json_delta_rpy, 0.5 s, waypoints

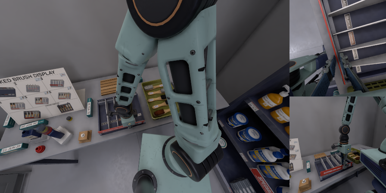R 175 257 50, -1 2 -100, 93 37 0, 16. Base. Camera -12 143 696, 53 6 -85, 11 -99 0

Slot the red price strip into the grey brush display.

{"arm": {"position": {"x": 0.8, "y": -0.4, "z": 9.0}, "rotation": {"roll": 3.2, "pitch": 1.5, "yaw": -0.3}}}
